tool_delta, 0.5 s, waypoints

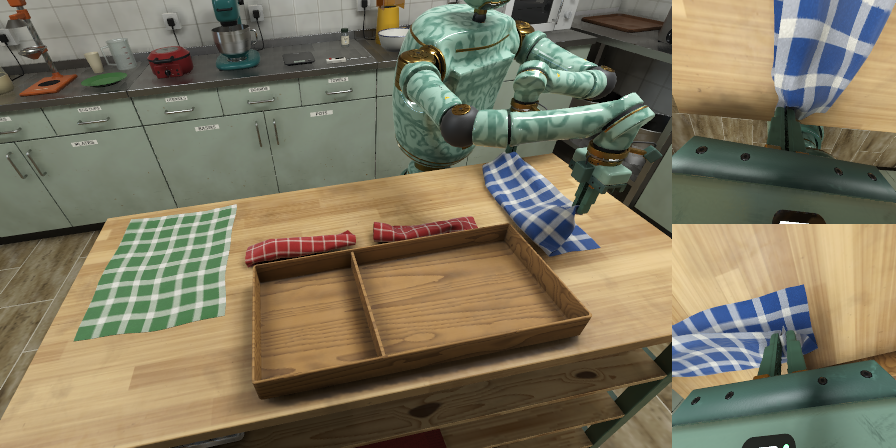R 529 511 648, 1 100 1, 10 1 -100, 9. L 503 539 977, 0 100 0, -100 0 -6, 2. Base. Camera 606, -4 63 77, 100 6 0

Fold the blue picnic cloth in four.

R525500534500500500496 L500489521500500500498 B500500500
